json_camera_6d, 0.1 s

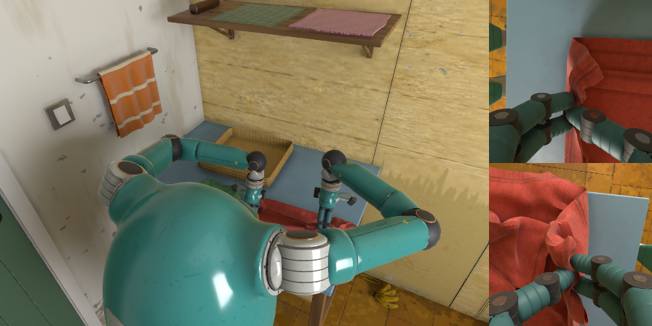R 263 205 1088, -1 89 45, -38 42 -83, 0, tips 0 -5 143, 12 8 146, -12 9 146. L 25 206 1193, -6 90 44, 41 -38 83, 0, tips 0 5 142, 12 -5 144, -12 -5 144. Base. Camera 1718, -4 -80 -60
{"right": {"position": [0.263, 0.205, 1.088], "rotation": [0.925, 0.184, -0.333, -0.380, 0.416, -0.826], "gripper": 0.000, "thumb": [0.000, -0.005, 0.143], "index": [0.012, 0.008, 0.146], "middle": [-0.012, 0.009, 0.146]}, "left": {"position": [0.025, 0.206, 1.193], "rotation": [-0.912, -0.226, 0.342, 0.406, -0.383, 0.830], "gripper": 0.000, "thumb": [0.000, 0.005, 0.142], "index": [0.012, -0.005, 0.144], "middle": [-0.012, -0.005, 0.144]}, "base": [0.000, 0.000, 0.000]}

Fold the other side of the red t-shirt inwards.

{"right": {"position": [0.272, 0.195, 1.107], "rotation": [0.942, 0.174, -0.289, -0.335, 0.403, -0.852], "gripper": 0.000, "thumb": [0.000, 0.005, 0.138], "index": [0.012, -0.003, 0.142], "middle": [-0.012, -0.002, 0.141]}, "left": {"position": [0.029, 0.201, 1.200], "rotation": [-0.912, -0.234, 0.337, 0.403, -0.353, 0.845], "gripper": 0.000, "thumb": [0.000, -0.019, 0.126], "index": [0.012, 0.014, 0.134], "middle": [-0.012, 0.014, 0.134]}, "base": [0.000, 0.000, 0.000]}
